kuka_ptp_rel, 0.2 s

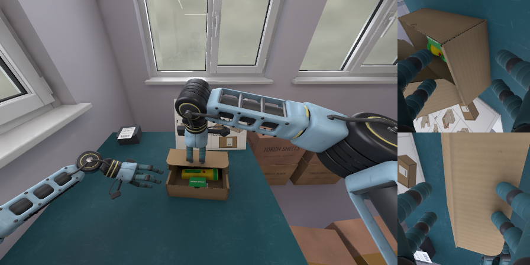R joints 106 9 -85 89 -94 94 79, 478 48 237, 34 1 -94, -94 -3 -34, 64, tips 19 -40 131, 19 40 131, -19 40 131, -19 -40 131. L joints 4 68 -10 112 -67 61 97, 444 218 91, 21 -78 -59, 20 62 -76, 63, tips 19 40 131, 19 -40 131, -19 -40 131, -19 40 131. Torso joints 574. Base. Head 6 35. Camera 140 11 550, 81 8 -58, 10 -100 0

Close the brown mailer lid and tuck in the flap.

R: PTP_REL {A1 0.48, A2 0.49, A3 -2.07, A4 2.78, A5 -1.54, A6 -1.74, A7 2.26}
R: GRIP(63.7)
L: PTP_REL {A1 14.53, A2 -7.51, A3 -10.18, A4 -7.38, A5 -8.44, A6 9.96, A7 9.67}
L: GRIP(63.5)
